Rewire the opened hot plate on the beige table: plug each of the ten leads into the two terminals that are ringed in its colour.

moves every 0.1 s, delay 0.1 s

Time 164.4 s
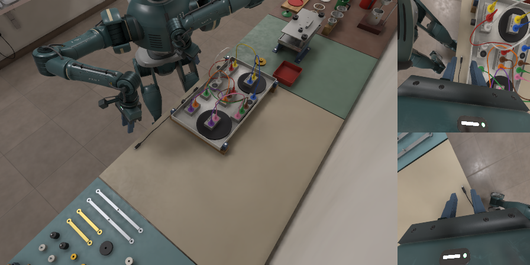C559 R427693373476595481438500578032e369640407 L492683456527592530574500433032e544614466

R500511499 L499517499501500501500
R501520498 L499530498
R502528498 L499541498
R502532498 L499546499e494518483
R502531498 L499544498e493518484
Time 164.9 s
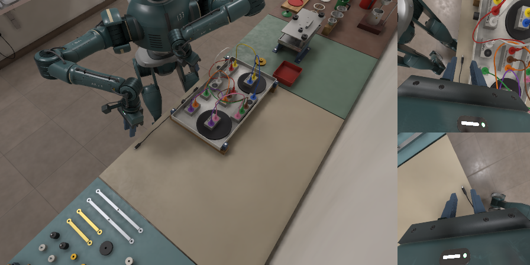C559 R427704372476595481438500579032e370645405 L491698455527591531574501433032e542622459

R501523499 L499533499e495515488
R500514499 L499521499
R500506500 L499509500
hold
L500500500
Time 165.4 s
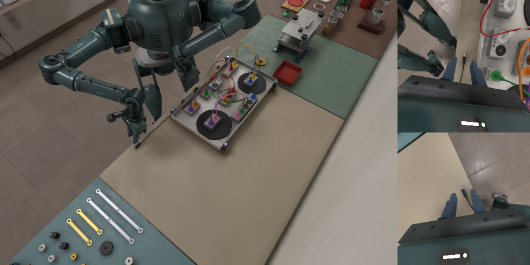C559 R428713371476595481438500579032e370647404 L491711455527591531574501433032e540627455

hold
hold
L501503500502503498494
L501507499505505495500
L501511498508507492500
L502513498510508489500
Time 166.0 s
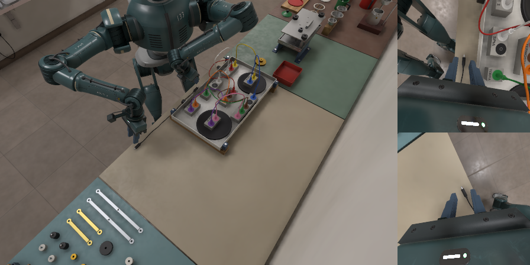C559 R428712371476595481438500579032e370647404 L491714454535587535569501428026e535630451

L503514498510509488500
L503515499510510487500
L502515499509509487500
L501515498508508489500
L501516498505506493500
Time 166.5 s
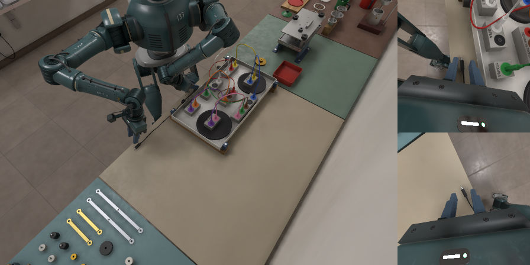C559 R428712371476595481438500579032e370647404 L492722454560569542556501417026e518641443

L501516499502503496500e485510496
L501513500e492506498
L500508500
L500504500500500500500
hold
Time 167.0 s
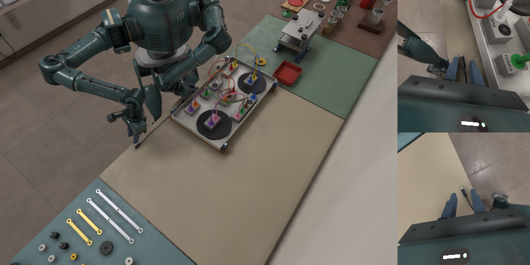C559 R428712371476595481438501579032e370648404 L493728454564565541554501416026e514645442

hold
L500502500499500500474
hold
hold
hold
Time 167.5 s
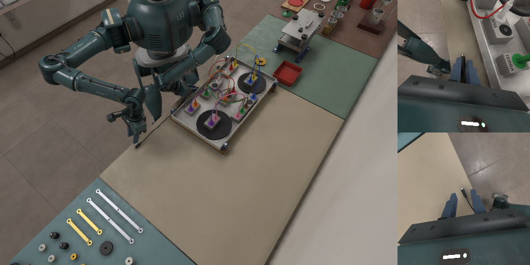C559 R427712372476595481438501579032e370648404 L492728454564565542554501416010e514645442

L501502498499500501500
hold
hold
hold
R501501499498499502500 L501500499497500504500
R501502499495499505500 L501498498495500508500
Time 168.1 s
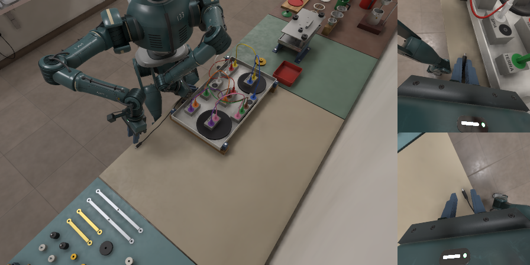C559 R427712371476595480438501579032e371647404 L492728454563565541554501416009e515644442

R501503500492500510500 L500495499493500512500
R500504500490501514500 L499493499492500514500
R500505501488500515500e528496491 L499492499491500515500
R500506501488500515500e528496492 L499492500491499515500
R500505500488500514500 L499492500491499515500
